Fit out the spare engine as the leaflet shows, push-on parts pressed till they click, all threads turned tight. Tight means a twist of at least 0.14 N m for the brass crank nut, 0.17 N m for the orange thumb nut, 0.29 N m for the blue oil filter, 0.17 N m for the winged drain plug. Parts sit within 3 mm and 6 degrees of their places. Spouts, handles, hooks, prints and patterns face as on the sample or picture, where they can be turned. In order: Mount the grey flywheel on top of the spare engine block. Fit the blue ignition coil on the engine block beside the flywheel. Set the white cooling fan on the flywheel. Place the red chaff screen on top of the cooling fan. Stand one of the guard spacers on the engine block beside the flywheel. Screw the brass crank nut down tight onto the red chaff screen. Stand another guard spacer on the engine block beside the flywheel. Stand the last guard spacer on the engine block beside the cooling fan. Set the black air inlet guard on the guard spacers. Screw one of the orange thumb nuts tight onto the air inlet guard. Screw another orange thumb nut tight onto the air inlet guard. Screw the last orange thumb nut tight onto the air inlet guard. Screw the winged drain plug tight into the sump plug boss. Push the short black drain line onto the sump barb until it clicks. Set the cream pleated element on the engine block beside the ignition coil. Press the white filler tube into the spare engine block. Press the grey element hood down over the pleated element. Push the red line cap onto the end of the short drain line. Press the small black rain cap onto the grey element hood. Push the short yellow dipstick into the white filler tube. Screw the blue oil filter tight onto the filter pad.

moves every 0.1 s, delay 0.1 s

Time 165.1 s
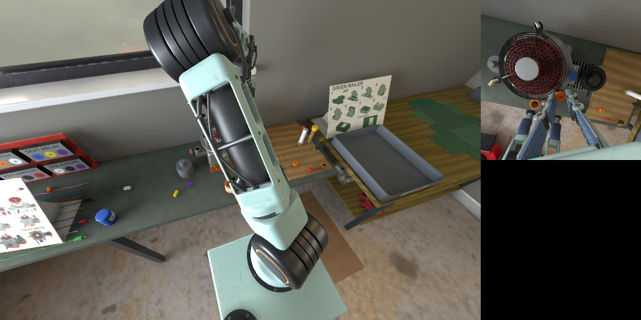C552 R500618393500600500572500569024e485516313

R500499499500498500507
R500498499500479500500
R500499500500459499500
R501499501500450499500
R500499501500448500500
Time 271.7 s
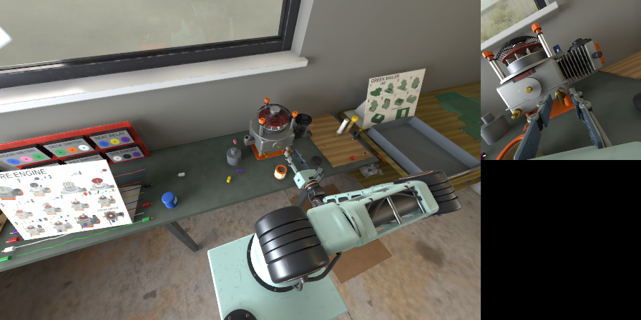C552 R566668389472499596595512528043e608588294

R500500500499500502464
R500500500497500507500
R500500500493500523500
R500500500488500540500e502504493
R501500500485500548500
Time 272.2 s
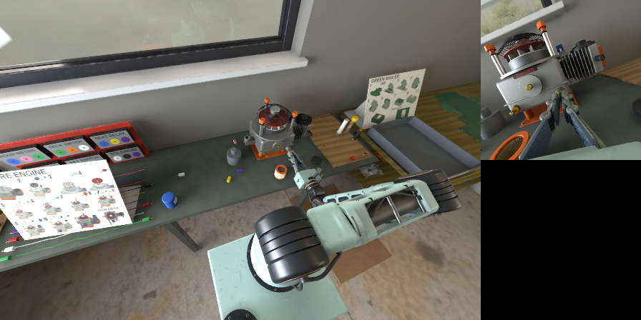C552 R566668389472500596594520528007e608588294

R501500500485501550500
R501500500485501549500
R501500500485500549500
R501501500486501549500
R501501500485501549500
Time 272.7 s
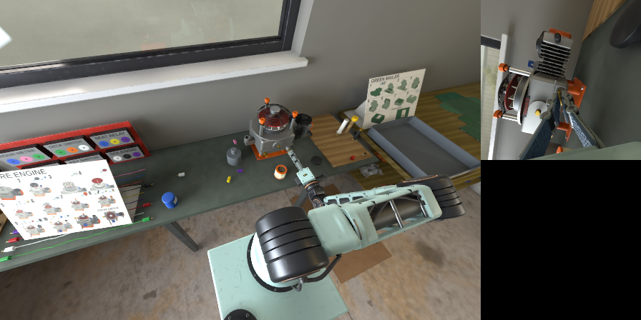C552 R565668389471500596530595509007e609589291

R501501500485501548500
R501501500485501549500
R501501500485501549500
R501501500485501550500
R501501500485501549500
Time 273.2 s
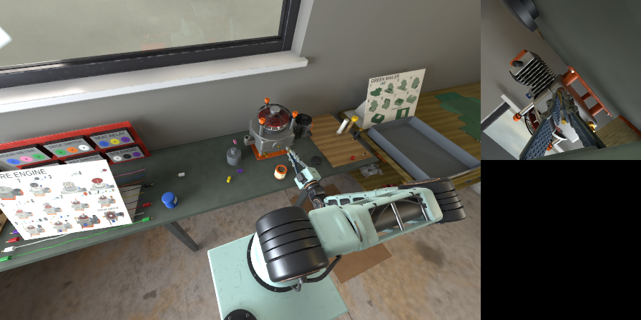C552 R565668389471500596450585485007e609590289

R501501500485501550500
R501501500485501550500
R501501500486500545500
R500501500491500529500
hold
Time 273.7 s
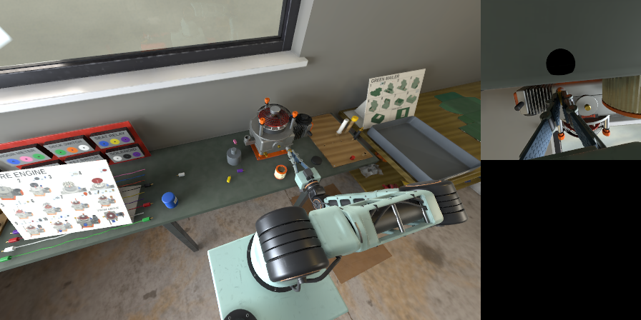C552 R566668389470500596404502470007e609590288

hold
hold
R500501500499500501536
R500501500500500499500
R500501500506501480500
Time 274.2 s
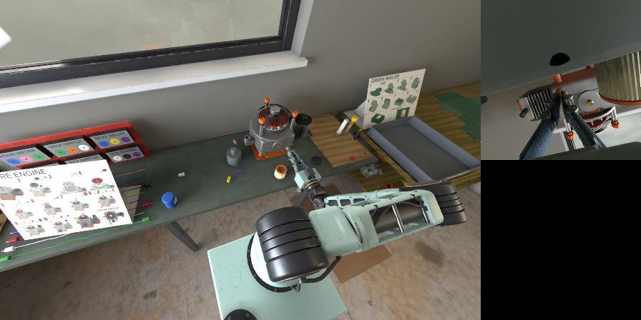C552 R566668389471500596404497471010e609590288

R500500500512500460500e500501499
R499500500515500451500
R500500500515500450500
R499500500515500449500
R500500500515500450500
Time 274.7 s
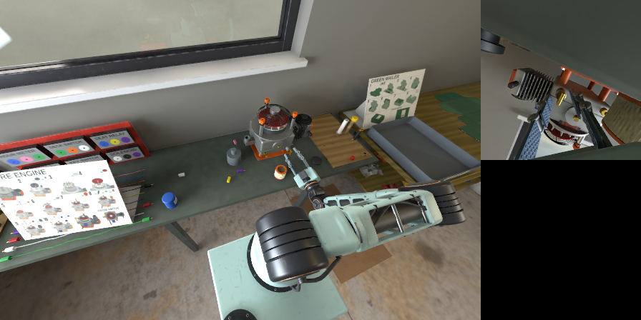C552 R566669389471500596431570479043e609591288

R500500500515500449500
R500500500515500451500
R500500500515500451500
R500500500515500449500
R500499500515500450500e500500500
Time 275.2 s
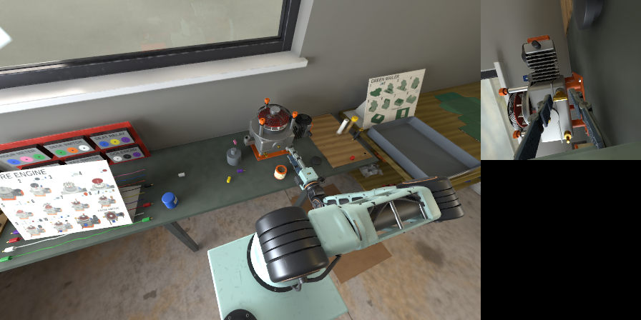C552 R566669389472500596518598505043e608590290

R500500500515500450500
R501500500515500449500
R500500500515500450500
R500500500516500450500
R500500500514500453460
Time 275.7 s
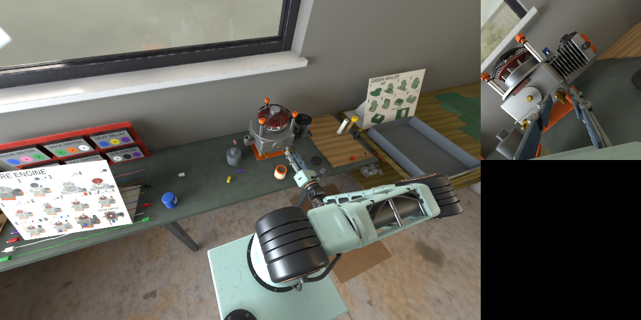C552 R566669389472500596592529527043e608589292

R500500500508500471460
R499500500503500491460
R500500500500500502464
R500500500498500508500
R500500500493500523500
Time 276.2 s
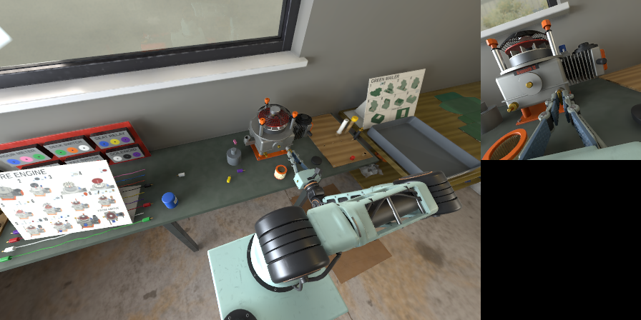C552 R565669389472499596596506528007e608589293

R501500500488500540500
R501500500486500548500
R501500500485500549500
R501500500485500550500
R501501500485500550500
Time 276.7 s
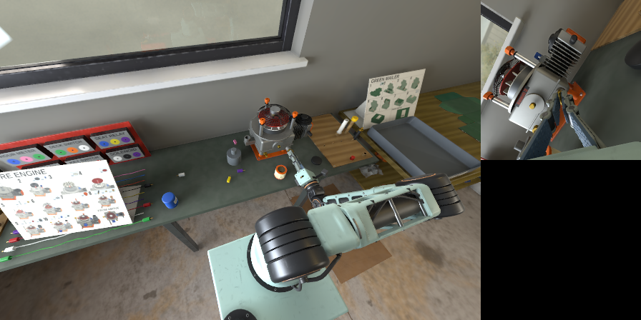C552 R565669389472500596562576518007e608589292

R501501500486500549500
R501501500485500550500
R501501500485500550500
R501501500485501549500e502504492
R501501500485501549500
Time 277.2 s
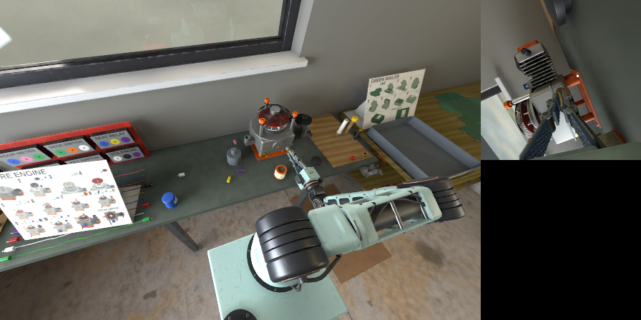C552 R565668389471500596475597492007e609589290

R501501500485501549500
R501501500485501549500
R501501500485501549500
R501501500485501549500
R500501500486501546500
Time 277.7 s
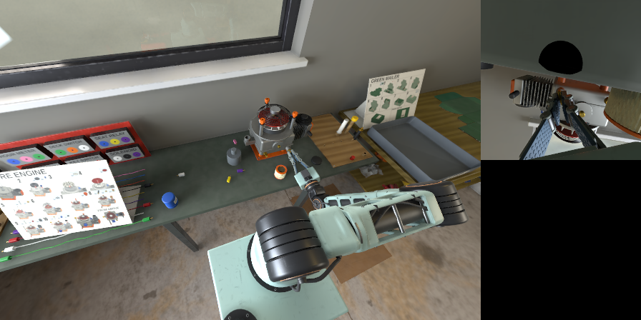C552 R565668389471500596408525472007e609590288

R500501500491501530500
hold
hold
hold
R500501500500500501536
R500501500500500499500
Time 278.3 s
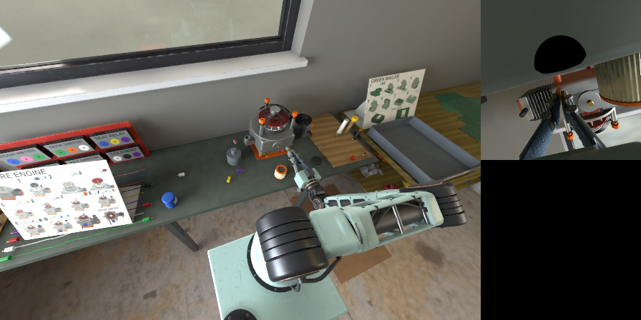C552 R565668389471500596404498471007e609591288

R500501500506501480500
R500500500512501460500
R499500500515500451500
R500500500515500450500
R500500500515500449500
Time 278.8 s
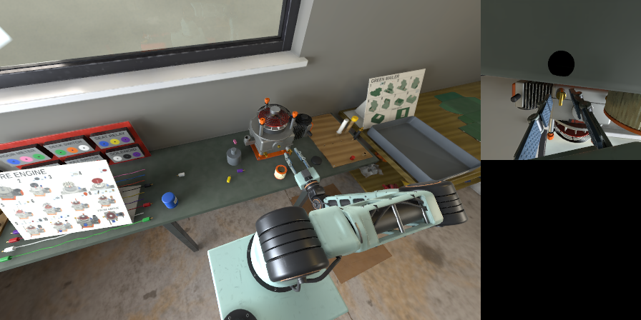C552 R565669389471500596415546474043e609590288

R500500500515500450500e500500500
R500500500515500449500
R500500500515500450500
R500500500515500450500
R500500500515500450500
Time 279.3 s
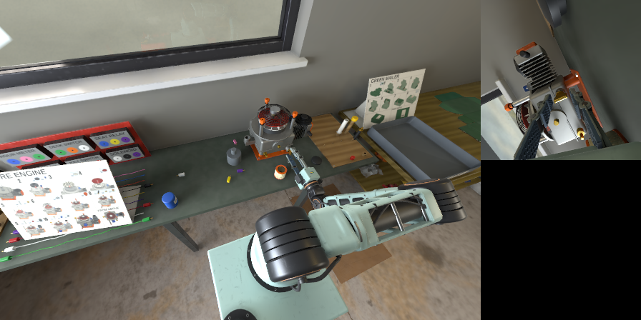C552 R565669389472500596490599497043e609590290

R500500500515500450500
R500500500515500450500
R500499500515500449500
R500500500515500450500e499500503
R500500500515499450500
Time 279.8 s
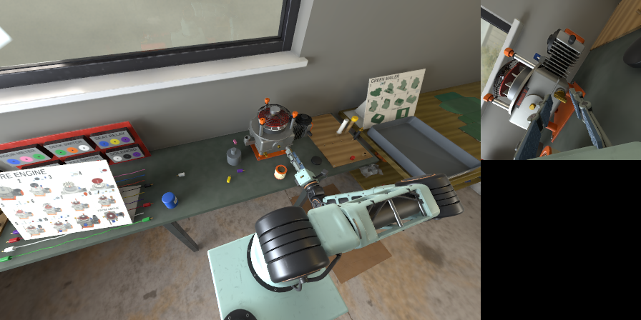C552 R566668389472500596574563521043e608589292

R500500500514500453460
R500500500509500472460
R500500500503500491460
R500500500499500501465
R500500500497500508500
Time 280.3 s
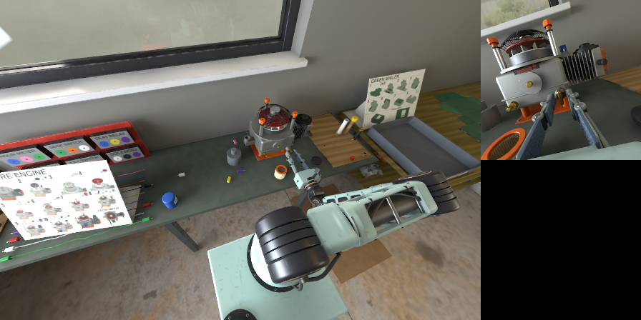C552 R566669389472499596596503528023e608589294

R500500500493500525500
R500500500488500542500
R500500500485500549500
R501500500485500552500
R501500500485501551500
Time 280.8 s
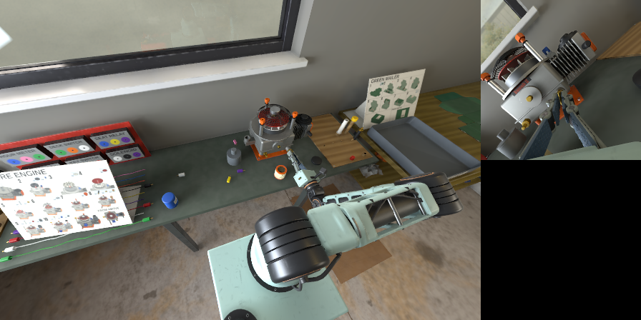C552 R565669389472500596579557523007e608589292

R501500500484501552500e502505492
R501501500485501552500
R501501500485501551500
R500500500502500494500
hold
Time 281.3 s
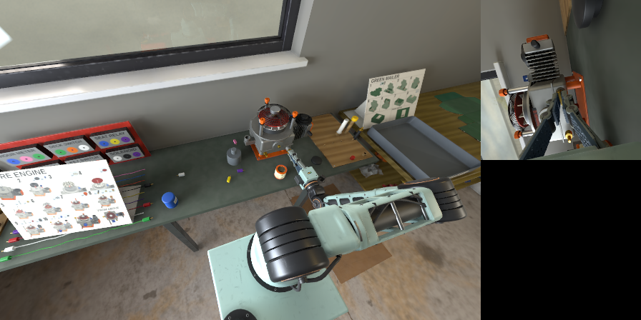C552 R565668389471500596498600499007e609590290

hold
hold
hold
R500500500498500504500
R500500500497500509500
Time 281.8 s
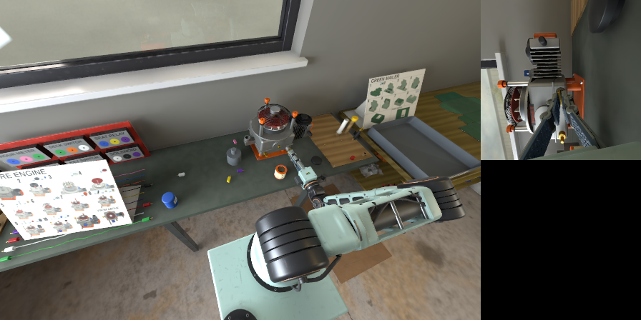C552 R565668389471500596521598506007e609589290

R500500500496500513500
R500500500496500513500
R500500500497500509500
hold
hold
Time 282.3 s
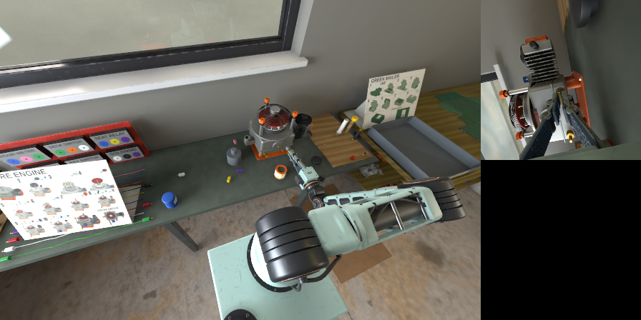C552 R565668389471500596504600501007e609589290

R500500500498500506500
R500500500497500511500
R500500500497500509500
hold
hold
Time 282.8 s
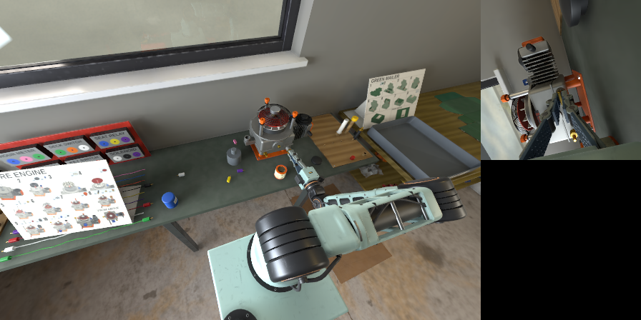C552 R565668389471500596496600498007e609589290

R500500500499500504535
hold
hold
hold
hold
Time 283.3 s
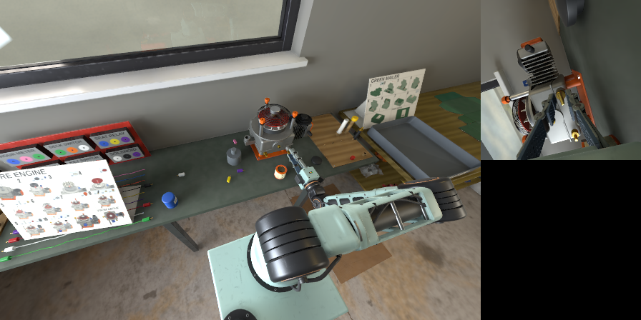C552 R565668389471500596493600498032e609589290

hold
hold
hold
R502500494
R503500487499500499500
R504495484497498494500
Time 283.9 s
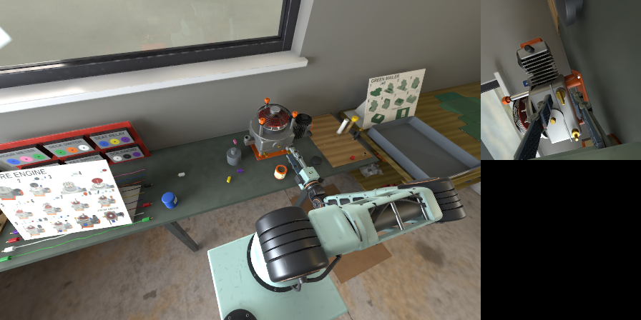C552 R566668387471501596493600497043e609588288

R504489487494496490500
R503486491492495486500
R501485496491494485500
R500484499491494484500
R499484500492493484500
